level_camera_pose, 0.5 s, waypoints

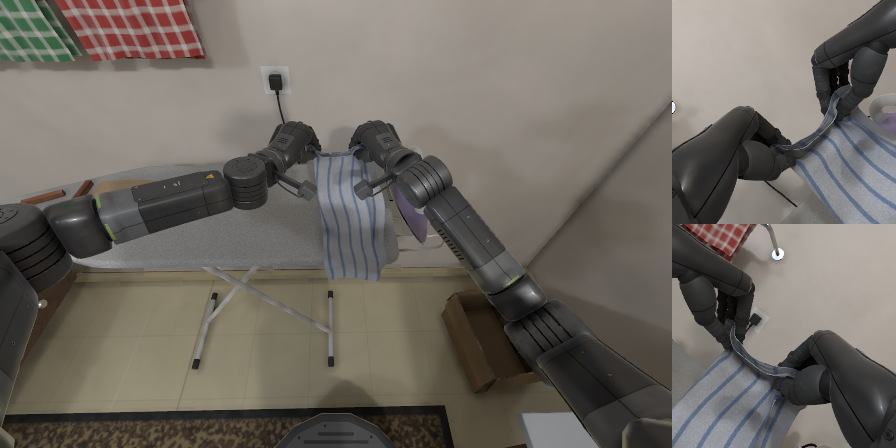R 46 401 572, -30 71 64, -30 -70 64, 0, tips 16 44 124, 22 53 126, 3 48 126, -12 47 122, -27 49 109. L -51 403 572, 29 71 64, -30 70 -65, 0, tips 17 -42 125, 23 -53 127, 4 -45 124, -12 -42 120, -27 -48 110. Base. Head 0 49. Camera 1479, 0 75 66, 100 0 0
R512600393470571564470430564000t500500500i500500500m500500500r500500500l500500500 L487601393529571564470570435000t500500500i500500500m500500500r500500500l500500500 B500500500 E500500

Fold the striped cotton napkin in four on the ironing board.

R514595398470570564470429564000t505537477i496474487m502488493 L489596398529571565470571436000t504460476i495527486m502508495l500499500 E501500
